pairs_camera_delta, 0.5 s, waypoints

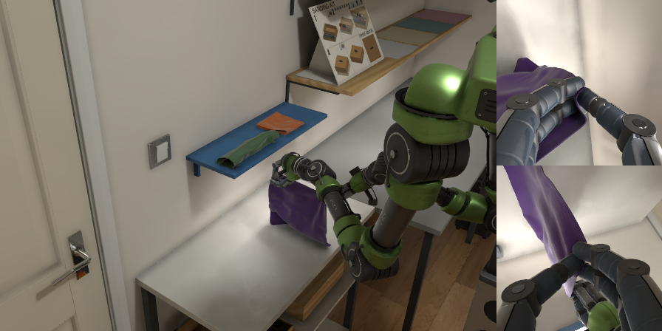R 265 108 1568, -73 51 46, -43 18 -88, 0, tips 0 -5 146, 12 3 148, -12 4 148. L 94 44 1669, -42 35 84, -43 -89 16, 0, tips 0 5 146, 12 -4 147, -12 -6 148. Camera 1093, 1 -87 -50

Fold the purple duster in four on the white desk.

R: position x=-38 y=+71 z=-28 rotation rx=-2.3 ry=-2.0 rz=+1.9 thumb thumb_x=+0 thumb_y=+13 thumb_z=-6 index index_x=+0 index_y=-11 index_z=-5 middle middle_x=+0 middle_y=-10 middle_z=-5 | L: position x=-40 y=+72 z=-29 rotation rx=-0.2 ry=+1.7 rz=-8.7 thumb thumb_x=+0 thumb_y=-14 thumb_z=-6 index index_x=+0 index_y=+11 index_z=-5 middle middle_x=+0 middle_y=+11 middle_z=-5
